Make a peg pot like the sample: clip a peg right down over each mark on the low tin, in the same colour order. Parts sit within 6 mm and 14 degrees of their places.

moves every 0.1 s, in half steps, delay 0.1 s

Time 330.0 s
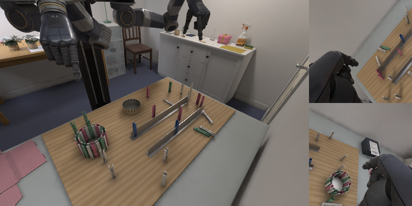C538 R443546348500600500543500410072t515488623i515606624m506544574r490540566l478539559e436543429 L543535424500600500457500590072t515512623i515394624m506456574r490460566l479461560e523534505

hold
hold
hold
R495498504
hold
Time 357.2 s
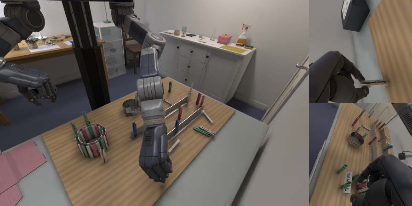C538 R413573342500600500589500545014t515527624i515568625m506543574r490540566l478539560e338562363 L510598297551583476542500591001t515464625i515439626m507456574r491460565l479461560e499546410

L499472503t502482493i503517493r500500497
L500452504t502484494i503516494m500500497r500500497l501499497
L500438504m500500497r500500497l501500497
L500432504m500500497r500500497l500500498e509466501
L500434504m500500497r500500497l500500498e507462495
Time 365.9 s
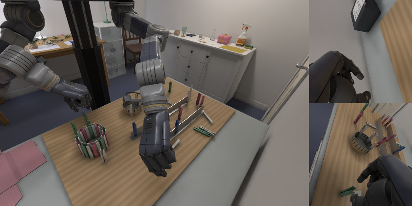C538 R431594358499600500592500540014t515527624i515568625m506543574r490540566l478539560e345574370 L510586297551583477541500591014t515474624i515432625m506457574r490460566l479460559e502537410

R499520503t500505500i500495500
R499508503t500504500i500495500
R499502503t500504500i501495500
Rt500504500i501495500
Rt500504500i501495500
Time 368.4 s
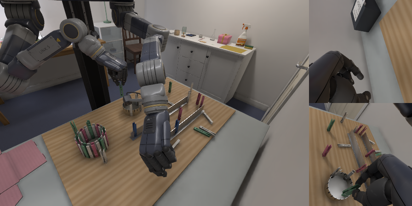C538 R466577382505600500600495504000t516536624i517557626m506545563r490543556l478542551e372565361 L510586297551583477541500591014t515474624i515432625m506457574r490460566l479460559e502537410

hold
hold
Rt502517494i502482493
hold
Rt503517494
hold
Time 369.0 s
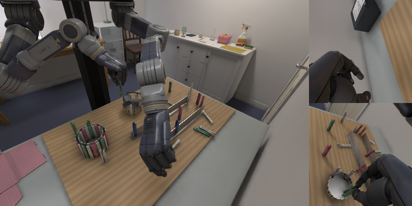C538 R466577382505600500600495504000t516537624i516557625m506545562r490543556l478542551e372565361 L510586297551583477541500591014t515474624i515432625m506457574r490460566l479460559e502537410

hold
Rt503519493i504481492
Rt502520492i504480491
hold
Ri498480490
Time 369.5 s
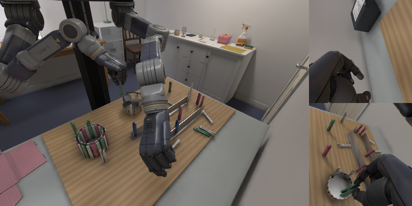C538 R465577382505600500600495504000t515538624i521556625m506545562r490543556l478542551e372565361 L510586297551583477541500591014t515474624i515432625m506457574r490460566l479460559e502537410

Rt506518493
hold
hold
R457500507498494494500t508516494i495483492
R421506514496490491500t509514495i495485493
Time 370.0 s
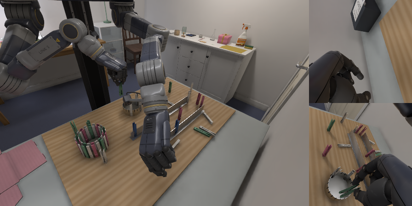C538 R465577382505600500600495504000t513539623i524554625m506545562r490543556l478542551e372565361 L510586297551583477541500591014t515474624i515432625m506457574r490460566l479460559e502537410

R439534511497494493500t509513495i495486494
R478564505t508512496i496487495
R498578501t504512496i499489496e468542537
R503578501t500512496i501489496e472534536
R501554502t498512496i502489496e481526528
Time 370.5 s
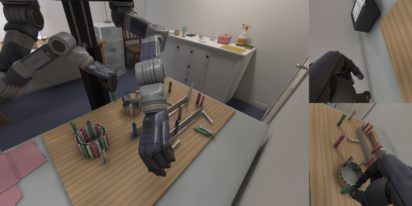C538 R455591383510600499599490509000t522536624i516557626m506545562r490543556l478542551e356579372 L510586297551583477541500591014t515474624i515432625m506457574r490460566l479460559e502537410

R498530501e491514515
R498516501t498511496
R499510503
R499506503t498511497
hold
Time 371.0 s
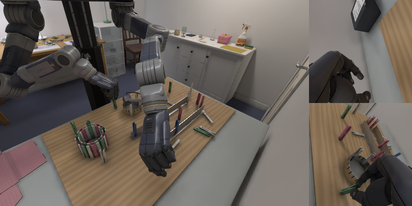C538 R455598383510600499599491509001t519536624i516558626m506545562r490543556l478542551e354582375 L510586297551583477541500591014t515474624i515432625m506457574r490460566l479460559e502537410

hold
Rt499508497i501491497
Rt500503499i500497499
Rt501499500i500501500
Rt501498500i500502500
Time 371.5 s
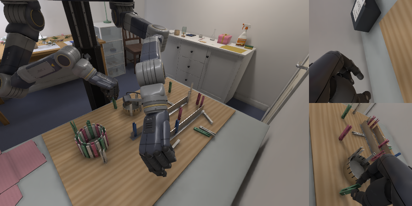C538 R455598383510600498599490509001t518535624i516558626m506545562r490543556l478542551e354582375 L510586297551583477541500591014t515474624i515432625m506457574r490460566l479460559e502537410

Rt501497500i500503500
Rt500496500i500504500
Rt498489500i499511500m500499505r500500503l500498504
Rt497490500m500499504r500499504l500499503
Rm500499507r500498507l501498506
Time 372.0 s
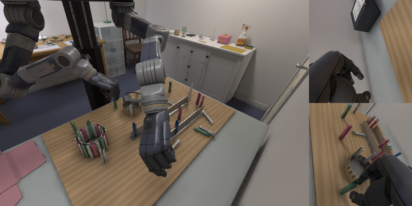C538 R455598383509600499599491509014t518526625i515568626m506544565r490543558l478540553e354582375 L510586297551583477541500591014t515474624i515432625m506457574r490460566l479460559e502537410

Rt498498500r500499504l501499504
Rm500501504r500501503l500500503
Rm500501503r500500502l500500502
Rm500500502r500500502
R498490501m500500502
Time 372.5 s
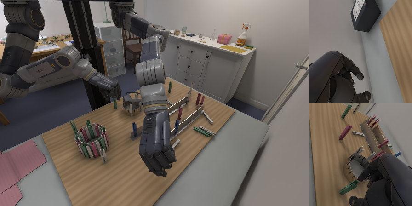C538 R455598383510600499599491509020t515522625i515572626m506544571r490542564l478539558e354582375 L510586297551583477541500591014t515474624i515432625m506457574r490460566l479460559e502537410

R496480502t499504500i500495500m500500502r500499502l501500501
R497472503t500505499i501494499m500500501r500499501
R497470503t500503500i500497500m500500501r500499501
R498470501i500499500
R498470501
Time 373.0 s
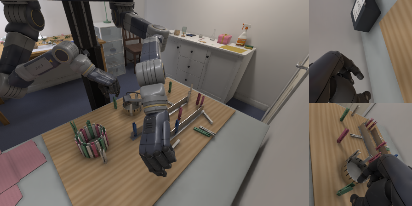C538 R454593383510600498599491509014t515526624i515567625m506544574r490540566l479539560e355580372 L510586297551583477541500591014t515474624i515432625m506457574r490460566l479460559e502537410

R501468487
R503472471
R507482445501500502500
R510494426502500504500
R511498413500500504500e505470476
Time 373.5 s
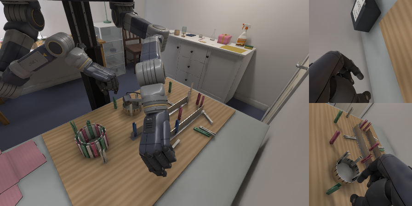C538 R455586374508600499599492509014t515526624i515567626m506544574r490540566l479539560e358573366 L510586297551583477541500591014t515474624i515432625m506457574r490460566l479460559e502537410

R511500408e507468475
R510498407499500503500
R510498407500502504500
R511498404500502504500
R511500404
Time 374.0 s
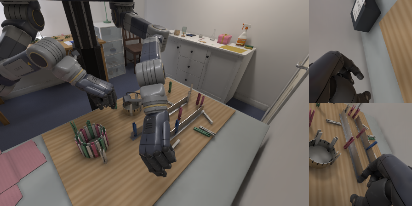C538 R459586347504600499600496508014t515526624i515567626m507544574r490540566l479539560e362564360 L510586297551583477541500591014t515474624i515432625m506457574r490460566l479460559e502537410

R512498406499500503500
R511498408500500504500e539454479
R509498414e540452481
R508498421499502503500
R507498439
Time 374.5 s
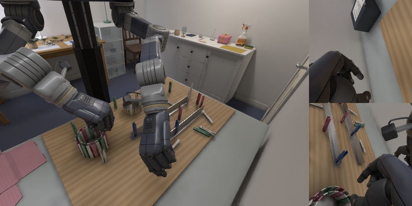C538 R461586324501600500600499509014t515526624i515567626m506544574r490540566l479539560e370555355 L510586297551583477541500591014t515474624i515432625m506457574r490460566l479460559e502537410

R505500461
R501500482
R498498496
hold
hold
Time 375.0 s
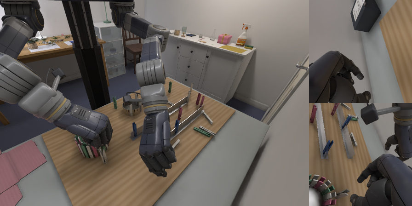C538 R463586314501600500600500508014t515526624i515567626m506544574r490540566l479539560e376550354 L510586297551583477541500591014t515474624i515432625m506457574r490460566l479460559e503537410

hold
hold
R499518503501504502500 L504498520502496504500
R499538503501506502500 L510498539503492507500
R499546503 L519496559505486511500e544494538
R499542503t500504500i500495500 L525496579505480517500e555496553
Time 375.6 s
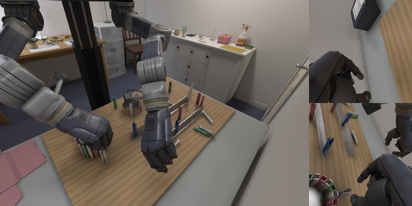C538 R462590314500600500600500506014t515526624i515567626m506544574r490540566l479539560e376552355 L511586301549585479538500592014t515474624i515432625m506457574r490460566l479460559e506537413

R497532503t500505500i500494500 L530496592507476521500e557498563
R497520503t500505500i500494500 L532498597508476523500e553502569
R499510503t500505500i501494500 L534496601506474524500e550508577
Rt500505500i501494500 L532496601504474524500e545510581
Rt500505500i501494500 L532498601504474524500e538508579
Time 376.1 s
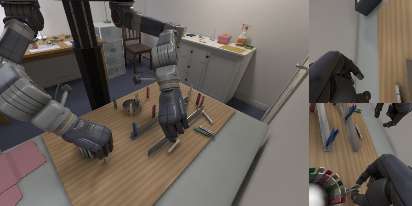C538 R462598314500600500600500505005t515532625i516560626m506544574r490540566l479539560e376555357 L519586326535593493517501598014t515474624i515432625m506457574r490460566l479460559e522537432

Rt500502499i500496499 L534498601504474524500
Rt500508497i501490496m500500498r500500498l500500499 L534498601502474525500
R496496502t501515495i502485494m500500497r500500497l500500497 L532498601500476526500
R496484502t502518494i503484494m500500497r500500497 L530498596499478524500e511518587
R499470503i503484494m500500497r500500497l501500497 L527498584500478520500e505512578
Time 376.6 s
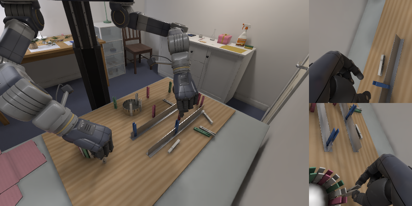C538 R463598314500600500600500505001t515534624i516556625m507544572r490540564l479539558e376555357 L528586353513599500493501600014t515474624i515432625m506457574r490460566l479460559e531541457

R499450503m500500497r500500497 L521500565500484515500e500510556
R498436501500496500500m500500497r500500497l501501498 L512498545500490511500
R496432500499494498500m500500497r500500497l500500498 L505498522501494506500
R498438505499492498500 L501498506
R497450519502490499500m500500497r500501497l500500498
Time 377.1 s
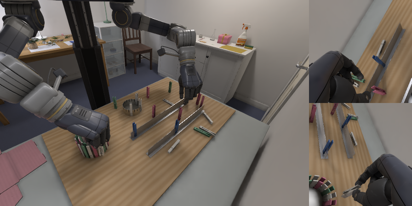C538 R463584314500600500600500508000t515536624i517556626m507544568r490540560l479540554e377550354 L533586369500600500480500598014t515474624i515432625m506457574r490460566l479460559e531544472

R499466538502490499500e494490496
R501482563499490498500t503516495m500500497l500501498e480512500 L496498502
R501494584499490498500e478528505
R501500600501490497500m500501498r499501499l500501499e480534509
R503500605501490497500e482532510
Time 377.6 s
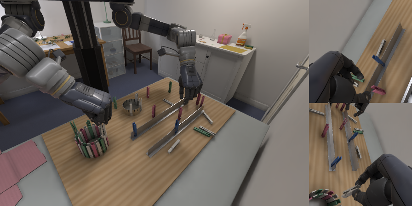C538 R464576327501600500599499517000t515536624i517556626m507544564r491541557l479540552e373550354 L533586369500600500480500598014t515474624i515432625m506457574r490460566l479460559e531544472

R504500607502488499500e489528511
R502500608502488499500r500502499l500501500e496526510
R504498607501490497500e498524512
R504500607501490497500e505520511
R504500601502490499500e508516509
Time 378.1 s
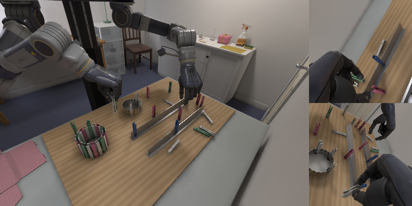C538 R465577359504600500596497528000t515536624i517556626m507545563r490543556l478542551e370559358 L533586369500600500480500598014t515474624i515432625m506457574r490460566l479460559e531544472

R501500591502490499500e512514508
R501498569502494499500e511510506
R500498546502496499500e508506503
R497500523t504515494
R497500508
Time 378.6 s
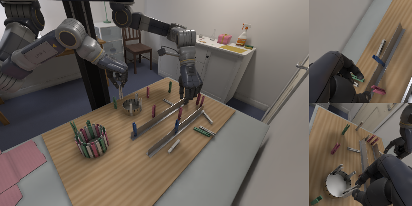C538 R467577378504600501594496534000t515536624i517556626m507545563r490543556l478542551e372562359 L533586369500600500480500598014t515474624i515432625m506457574r490460566l479460559e531544472

hold
hold
hold
hold
R496498500t501514495i502484493
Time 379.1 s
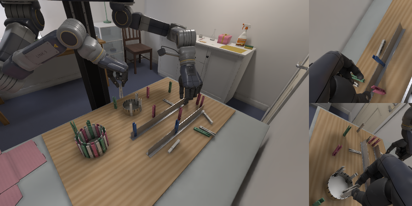C538 R466577379504600502594496534000t517537624i517556626m507545563r490543556l478542551e372562359 L533586369500600500480500598014t515474624i515432625m506457574r490460566l479460559e531544472

L496498500
hold
R496498502
hold
hold
R497500499499486498500 L498516501
